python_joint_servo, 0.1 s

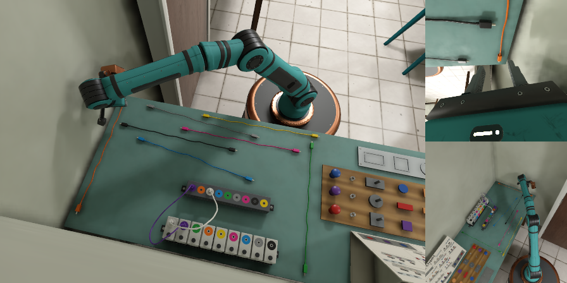R joints 32 36 57 -24 94 108, 788 -560 97, -33 -27 -91, 64 -77 0, 50. Camera 1043 87 1002, -35 -23 -91, -59 81 2
arm.servo_j([0.559, 0.634, 0.993, -0.414, 1.647, 1.889])
arm.gripper.move(0.050)

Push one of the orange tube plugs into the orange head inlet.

arm.servo_j([0.556, 0.636, 1.000, -0.438, 1.647, 1.894])
arm.gripper.move(0.042)
